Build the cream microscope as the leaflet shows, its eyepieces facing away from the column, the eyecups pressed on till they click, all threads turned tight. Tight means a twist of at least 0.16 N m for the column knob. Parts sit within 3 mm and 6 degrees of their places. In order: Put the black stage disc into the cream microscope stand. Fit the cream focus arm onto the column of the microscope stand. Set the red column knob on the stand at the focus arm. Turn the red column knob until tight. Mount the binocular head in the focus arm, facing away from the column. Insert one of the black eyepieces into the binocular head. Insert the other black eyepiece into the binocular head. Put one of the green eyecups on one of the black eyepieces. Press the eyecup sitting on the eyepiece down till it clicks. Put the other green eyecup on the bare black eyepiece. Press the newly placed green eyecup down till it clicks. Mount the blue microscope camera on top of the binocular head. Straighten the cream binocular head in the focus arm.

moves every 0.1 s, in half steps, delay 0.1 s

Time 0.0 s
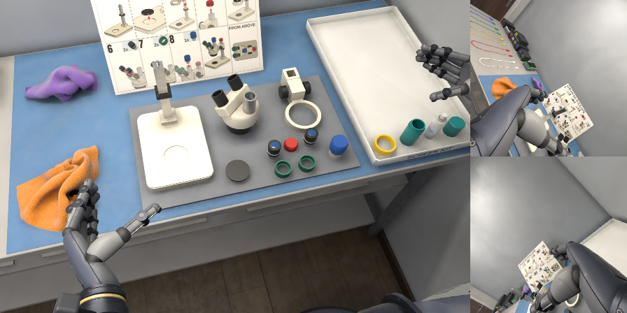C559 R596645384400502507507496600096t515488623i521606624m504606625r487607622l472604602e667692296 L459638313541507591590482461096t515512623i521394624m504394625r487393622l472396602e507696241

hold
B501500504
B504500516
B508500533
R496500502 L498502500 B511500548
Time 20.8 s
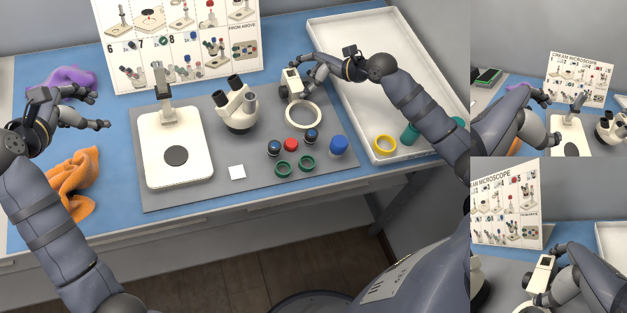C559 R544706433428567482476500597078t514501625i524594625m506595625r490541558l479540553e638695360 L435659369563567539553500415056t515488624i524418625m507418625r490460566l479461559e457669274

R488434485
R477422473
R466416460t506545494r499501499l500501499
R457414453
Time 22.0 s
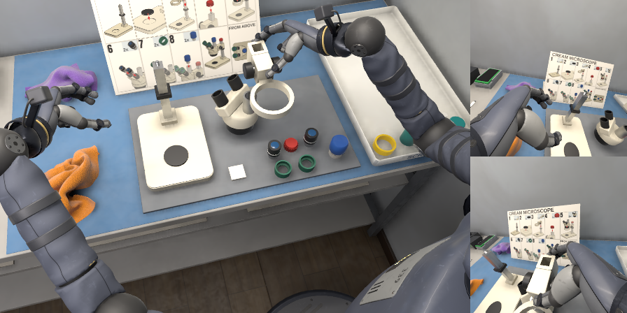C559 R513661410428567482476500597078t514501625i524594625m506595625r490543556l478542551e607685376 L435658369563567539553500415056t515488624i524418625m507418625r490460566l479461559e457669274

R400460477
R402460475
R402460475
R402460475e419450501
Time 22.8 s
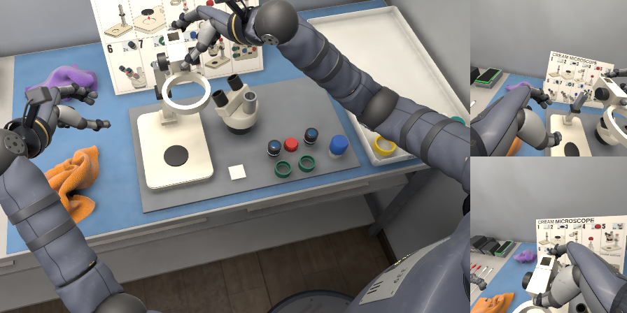C559 R470646400428567482476500597078t515501625i524595625m506595625r490543556l478542551e574663380 L435658369563567539553500415056t515488624i524418625m507418625r490460566l479461559e457669274

R470510495e485492494
R490514497
R502508500
hold
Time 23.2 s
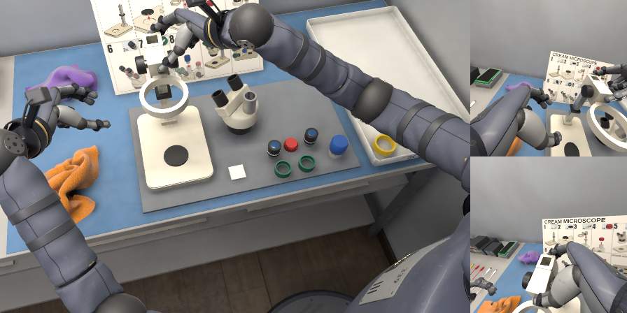C559 R464649399428567482476500597078t515501625i524595625m506595625r490543556l478542551e572663379 L435659369563567539553500415056t515488624i524418625m507418625r490460566l479461559e457669274

hold
hold
R500498500
hold
R502500500
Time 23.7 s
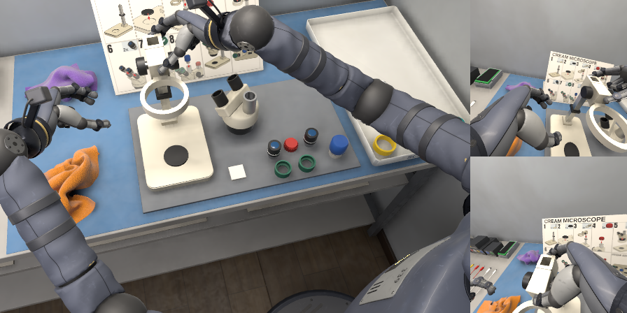C559 R464649399428567482476500597078t515501625i524595625m506595625r490543556l478542551e572663379 L435658369563567539553500415056t515488624i524418625m507418625r490460566l479461559e457669274

R502502498498502502500
R502508498
R502512500
R502514500500500502500
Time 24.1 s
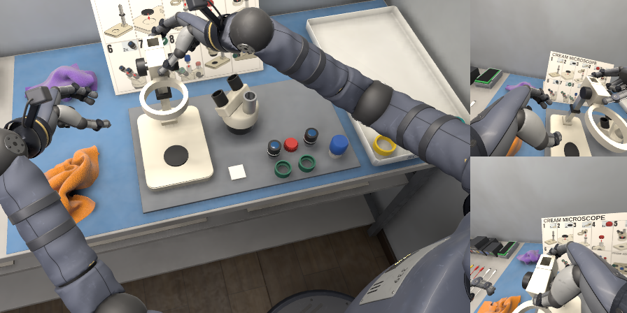C559 R464651399427566482477501597078t515501625i524595625m506595625r490543556l478542551e573664379 L435658369563567539553500415056t515488624i524418625m507418625r490460566l479461559e457669274

R502510500
R502508498
R502508498
R500508498
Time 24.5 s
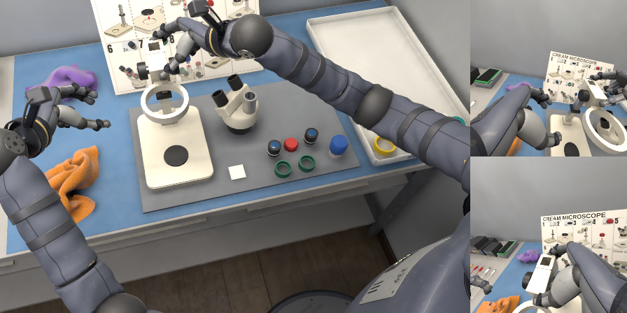C559 R464653399427566482477500597078t515501625i524595625m506595625r490543556l478542551e574666378 L435658369563567539553500415056t515488624i524418625m507418625r490460566l479461559e457669274

R500506500
R502502500
hold
hold
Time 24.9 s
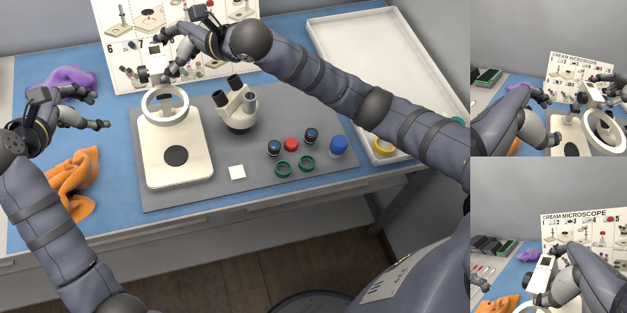C559 R464655399427566482477500597078t515501625i524595625m506595625r490543556l478542551e574667378 L435658369563567539553500415056t515488624i524418625m507418625r490460566l479461559e457669274

hold
hold
hold
R502496498
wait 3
R502510500
R502524500
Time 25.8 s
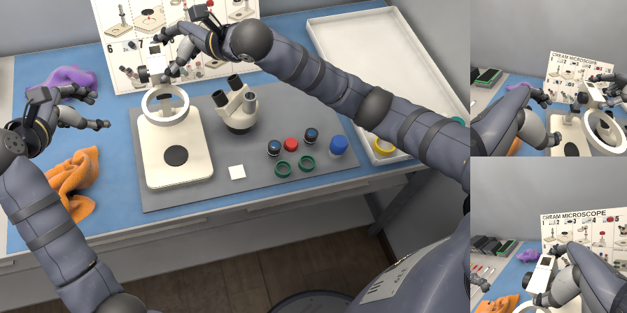C559 R464656399427566482477500597078t515501625i524595625m506595625r490543556l478542551e574668378 L435658369563567539553500415056t515488624i524418625m507418625r490460566l479461559e457669274

R502538498
R502548498
R502552498
R502548500e515522494
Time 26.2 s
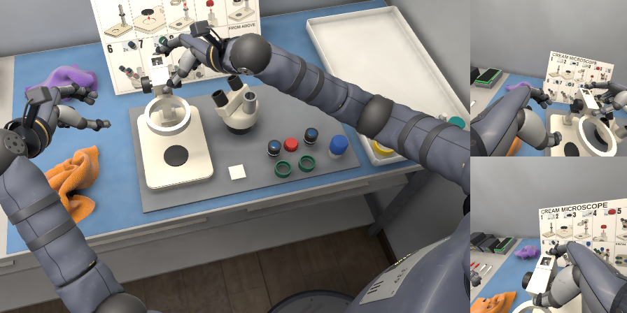C559 R464666399427566482477500597078t515501625i524595625m506595625r490543556l478542551e577673376 L435659369563567539553500415056t515488624i524418625m507418625r490460566l479461559e457669274

R502538500e511516495
R502526500e506512497
R502516498e504508496
R502508498e502504498
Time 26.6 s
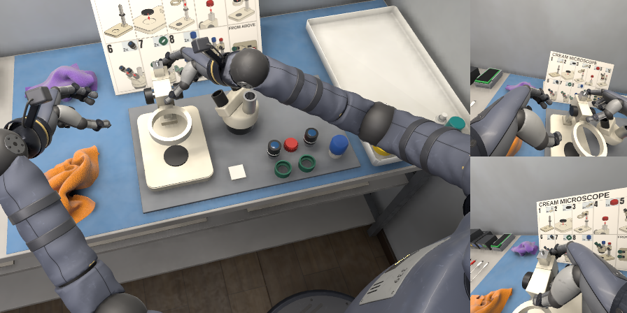C559 R464673399427566482477500597078t515501625i524595625m506595625r490543556l478542551e579676375 L435659369563567539553500415056t515488624i524418625m507418625r490460566l479461559e457669274

Re502502500
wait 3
R502498500t502523500i499488501m499488500
R502496500t500499500i500499500m500499500
R506490501t500499500i500501500m500501500
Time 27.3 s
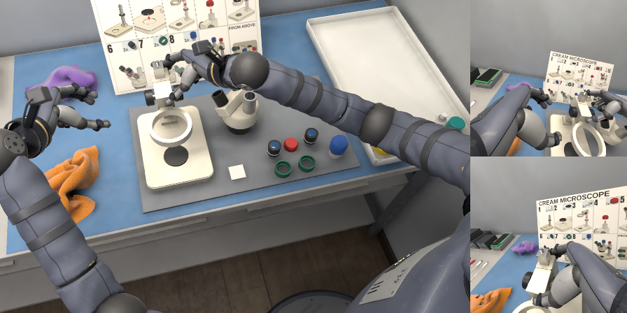C559 R464673399427566482477500597079t515501625i523595625m506595626r490543556l478542551e579676375 L435658369563567539553500415056t515488624i524418625m507418625r490460566l479461559e457669274

R508482501t500498500i500503500m500503500
R514468501t500498500i500504500m500503500
R520460504t500492500i500507500m500508500r500499502l500499501
R517462506t500490499i500507499m500508500r500498505l501498505
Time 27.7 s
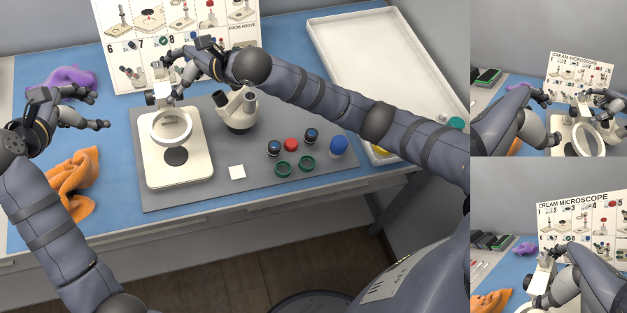C559 R467668399427566482477500597087t515497624i524600625m506599626r490543556l478542551e580674377 L435658369563567539553500415056t515488624i524418625m507418625r490460566l479461559e457669274

R514472503r500499504l500499503
R506484501r500497504l501499505
R502494500r500498504l501499504
hold
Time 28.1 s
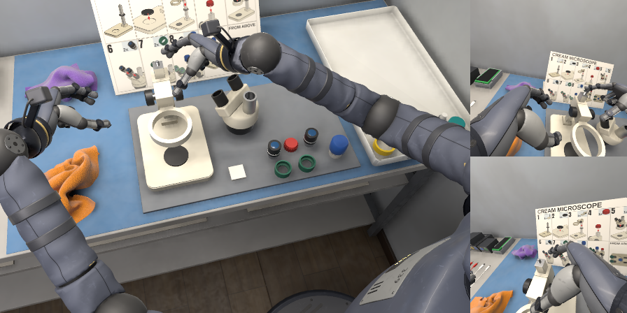C559 R469663400427566482477500597096t515488623i524605624m506606626r490540562l478540556e580673378 L435658369563567539553500415056t515488624i524418625m507418625r490460566l479461559e457669274

Rl500499502
Rr500500502
Rl500500501
R500502500
Rr500501501
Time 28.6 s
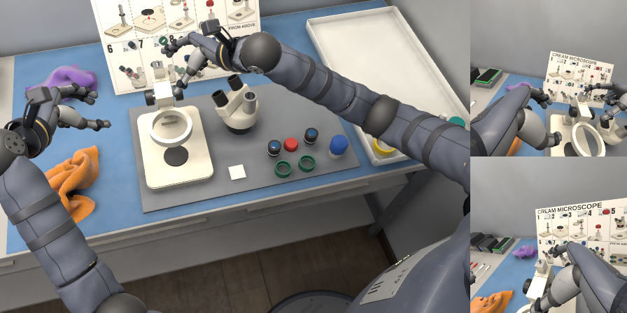C559 R469663400427566482477500597096t515488623i524605624m506606626r490539565l478539559e580673378 L435658369563567539553500415056t515488624i524418625m507418625r490460566l479461559e457669274

hold
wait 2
Ri498501500m499486500
Ri495501500m498459489
Ri493500500m499444466
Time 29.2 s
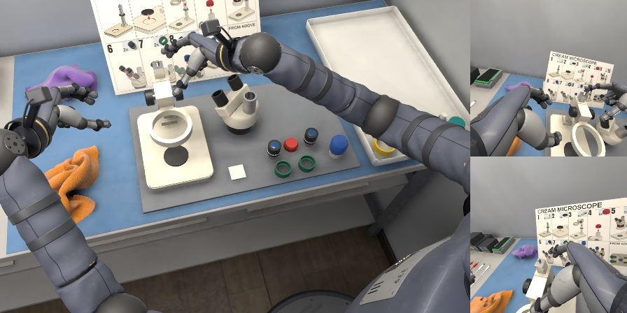C559 R469664400427566482477500597096t515488623i522606624m505597626r490540566l478539559e580673378 L435658369563567539553500415056t515488624i524418625m507418625r490460566l479461559e457669274

Ri494500500m501456453
Rm501480463
hold
Rm501499494
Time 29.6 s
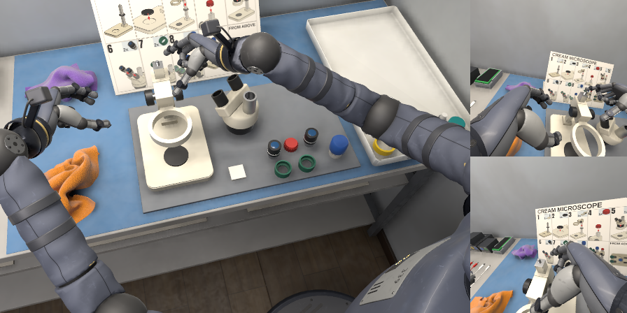C559 R469664400427566482477500597072t515488623i516606624m506544578r490540566l478539559e580673378 L435658369563567539553500415056t515488624i524418625m507418625r490460566l479461559e457669274

hold
hold
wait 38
R513502495502498496500t500504501i499496501
R529508491505494492500t500515502i499484502
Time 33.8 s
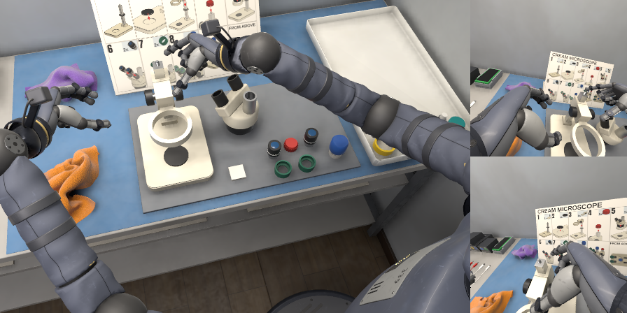C559 R469664400427566482477500597071t515488623i515606624m506543575r490540566l478539559e581673378 L435658369563567539553500415056t515488624i524418625m507418625r490460566l479461559e457669274

R554514486509488487500t500516501i500483501e548502519
R577518480512482481500t500513500i500487500
R591522476514480477500t500510500i500490500
R596524472517478476500
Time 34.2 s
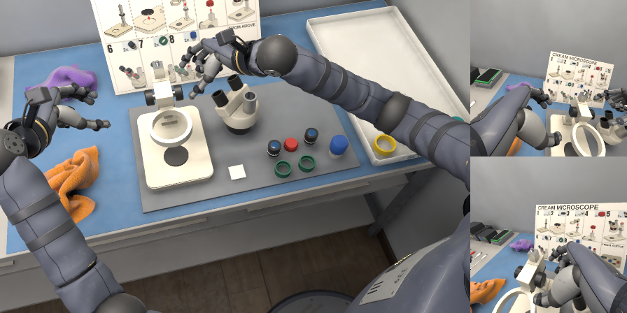C559 R483667396437575481467496594045t515505624i515587625m506543575r490540566l478539559e593674382 L435658369563567539553500415056t515488624i524418625m507418625r490460566l479461559e457669274

R596524472517476476500t500506500
R597526472517476476500t501518498i502484498m500500497r500500498l501500498
R598526470515476473500t500501500i500497500m500500499r501500500l501500500e585482517
R598526470515476473500t500498500i500503500r500500501
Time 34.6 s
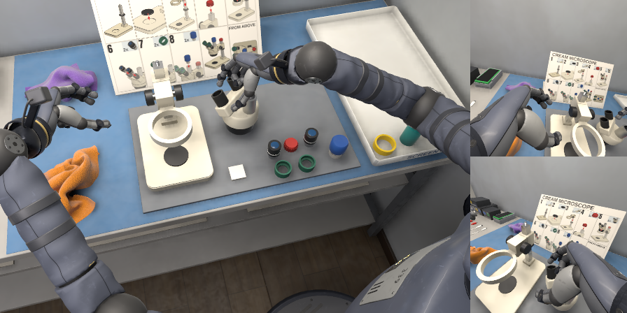C559 R504673390455587482451492587025t516519624i516574625m507543573r490540565l479539558e611672386 L435658369563567539553500415056t515488624i524418625m507418625r490460566l479461559e457669274

R591528476517476474500m500500501r500500501l500500501
R583536481517476474500
R570544489515476473500
R559550498515476475500
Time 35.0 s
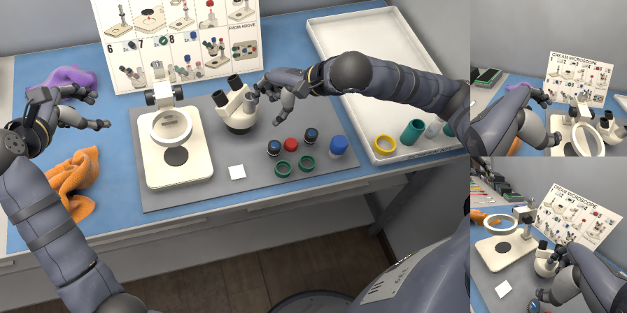C559 R524681385475596488435493576034t515513624i515581625m506543574r490540566l479539559e627669386 L435658369563567539553500415056t515488624i524418625m507418625r490460566l479461559e457669274

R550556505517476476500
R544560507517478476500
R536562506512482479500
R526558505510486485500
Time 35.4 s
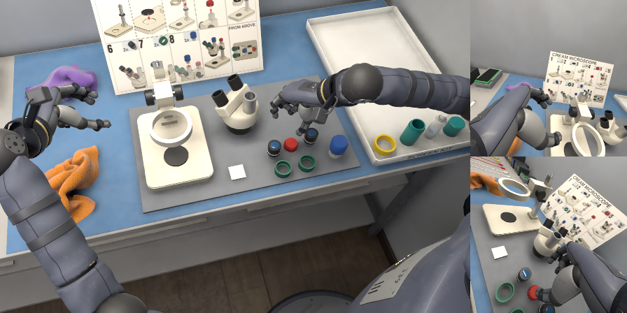C559 R535693386494600497422498563034t515513624i515581625m506543574r490540566l479539559e635668385 L435658369563567539553500415056t515488624i524418625m507418625r490460566l479461559e457669274

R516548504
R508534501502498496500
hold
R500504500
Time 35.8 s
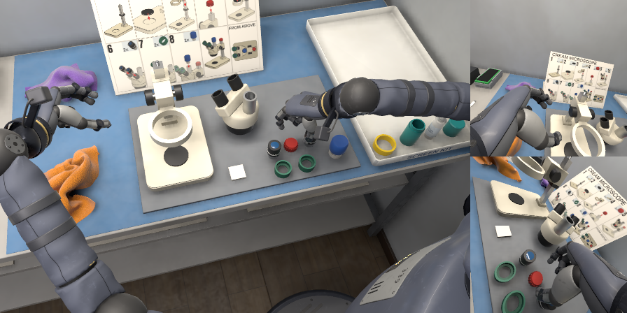C559 R538703387500600500419500559034t515513624i515581625m506543574r490540566l479539559e637669383 L435658369563567539553500415056t515488624i524418625m507418625r490460566l479461559e457669274

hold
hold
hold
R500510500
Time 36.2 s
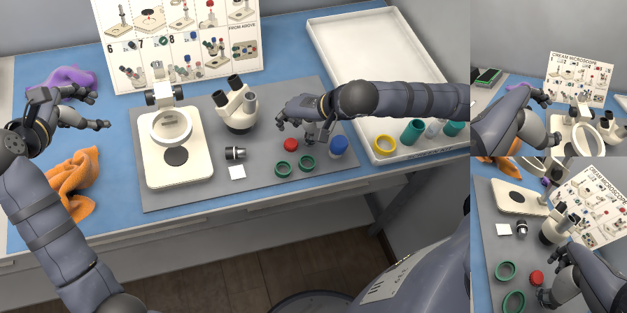C559 R538703387500600500419500559034t515513624i515581625m506543574r490540566l479539559e637669383 L435658369563567539553500415056t515488624i524418625m507418625r490460566l479461559e457669274

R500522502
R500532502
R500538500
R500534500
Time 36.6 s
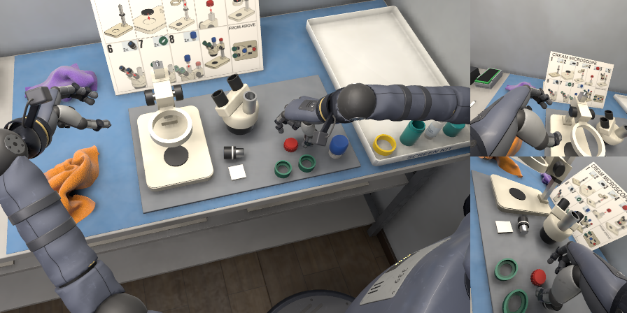C559 R538708388500600500419500559034t515513624i515581625m506543574r490540566l479539559e638671381 L435658369563567539553500415056t515488624i524418625m507418625r490460566l479461559e457669274

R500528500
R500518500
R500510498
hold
